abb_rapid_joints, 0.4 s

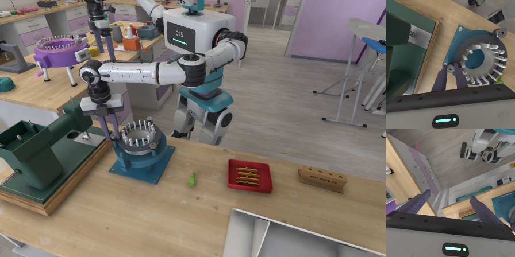R joints -16 126 25 114 -56 81 -146, 375 -333 303, 0 0 -100, 0 100 0, 128. L joints 91 17 -91 61 91 -90 107, 584 124 162, 0 0 -100, -90 44 0, 22. Torso joints 374. Base. Camera 744 759 685, -52 -57 -64, -75 66 2
T_ROB_R: MoveAbsJ [-16.0,126.0,25.4,113.7,-56.0,81.4,-145.8], vmax, fine, tool0;
T_ROB_R: g_MoveTo 128.0;
T_ROB_L: MoveAbsJ [90.8,17.4,-91.3,60.6,91.2,-89.5,106.8], vmax, fine, tool0;
T_ROB_L: g_MoveTo 22.2;
Set_torso [374.1];
Set_base [0.0,0.0,0.0];

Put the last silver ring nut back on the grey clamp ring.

T_ROB_R: MoveAbsJ [-15.8,126.2,25.0,113.8,-55.9,81.0,-145.9], vmax, fine, tool0;
T_ROB_L: MoveAbsJ [90.9,17.3,-91.5,60.4,91.3,-89.3,57.3], vmax, fine, tool0;
T_ROB_L: g_MoveTo 0.0;
Set_torso [375.0];
